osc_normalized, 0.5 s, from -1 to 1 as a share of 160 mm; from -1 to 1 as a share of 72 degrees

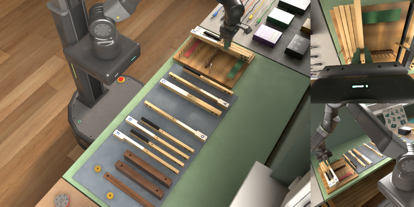R 531 337 88, 5 0 -100, 1 -100 0, 12. Base. Camera 918 -766 1258, -33 45 -83, 81 59 -1

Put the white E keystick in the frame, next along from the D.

[-0.005, 0.001, -0.069, 0.000, 0.000, 0.000, 1.00, 0.000, 0.000, 0.000]
